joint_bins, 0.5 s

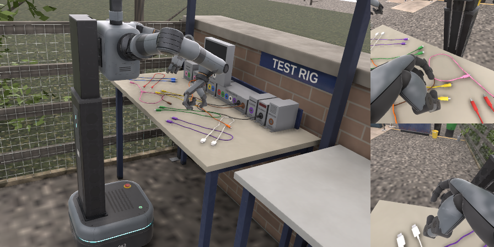R joints 68 110 -88 120 -85 103 44, 278 -440 991, 4 -47 -88, -97 18 -14, 18, tips 17 22 108, 26 70 109, 6 44 75, -13 40 67. L joints 65 59 -70 83 -65 100 104, 438 185 978, -29 37 -88, 53 83 18, 13, tips 18 -26 108, 26 -67 109, 6 -44 75, -13 -41 67. Torso joints 676. Base. Camera -473 -1673 1568, 45 79 -41, 88 -47 7

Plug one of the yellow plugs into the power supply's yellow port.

128 129 128 129 128 128 128 49 128 128 128 128 128 128 128 128 128 128 128 128 116 119 118 122 109 110 117 36 128 128 128 128 128 128 128 128 128 128 128 128 128 128 128 128
